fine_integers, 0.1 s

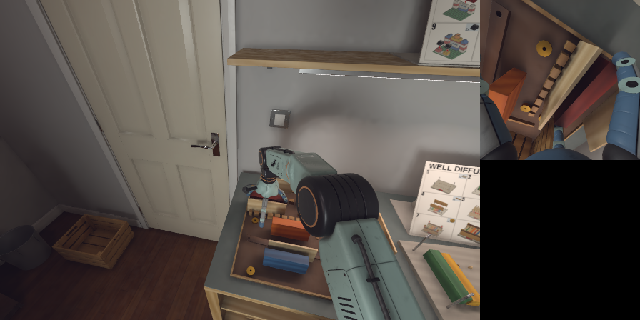R 602 244 928, 0 0 -100, 100 -1 0, 142, tips 0 -111 127, 80 42 142, -82 43 141. Base. Camera 54 229 1574, 78 18 -60, 22 -98 0
60245,24384,92754,-22370,-22047,66,14210,0,-11146,12663,8050,4246,14200,-8151,4269,14141,0,0,0

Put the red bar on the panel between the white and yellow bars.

60246,24384,93054,-22374,-22050,64,14210,0,-11163,12648,6382,3968,14883,-6475,3972,14830,2,-1,0
